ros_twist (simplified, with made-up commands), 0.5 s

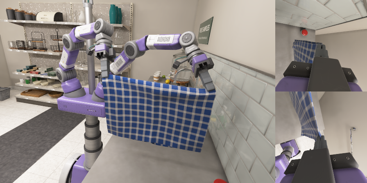R 400 313 424, 46 23 -86, 89 -6 46, 3. L 406 736 421, 58 40 -71, 80 -14 58, 2. Camera 990 581 584, -92 -19 -34, -22 97 5

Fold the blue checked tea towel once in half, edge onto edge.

right_twist: {linear: {x: 0.068, y: 0.003, z: -0.012}, angular: {x: 0.00, y: 0.00, z: 0.00}}
right_gripper: {position: 0.001}
left_twist: {linear: {x: 0.098, y: 0.002, z: -0.011}, angular: {x: 0.00, y: 0.00, z: 0.00}}
left_gripper: {position: 0.001}
